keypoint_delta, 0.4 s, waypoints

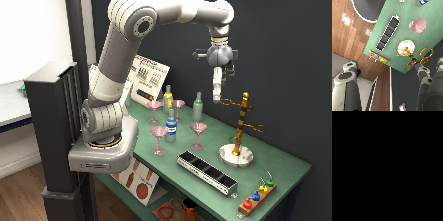R 227 445 1033, 13 99 -6, 32 2 95, 152, tips 0 -93 176, 30 124 157, 0 90 178, -30 124 157. Base. Camera 879, 1 47 88, 100 -3 0

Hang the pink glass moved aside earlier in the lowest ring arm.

R500500500500500500500500500t500500500i500500501m500500500r500500500 B508501627
